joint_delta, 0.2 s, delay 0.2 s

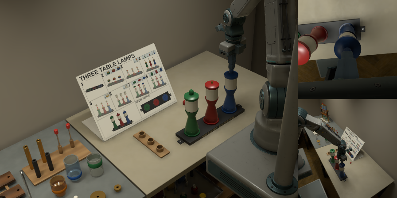R joints 43 24 16 116 -10 40 -20, 445 -213 1026, 1 0 -100, -1 -100 0, 0. Torso joints 607. Base. Camera -512 909 1899, 67 -48 -57, -62 -78 -7

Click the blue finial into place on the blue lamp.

R496518495503494484505500 T498 B500500500
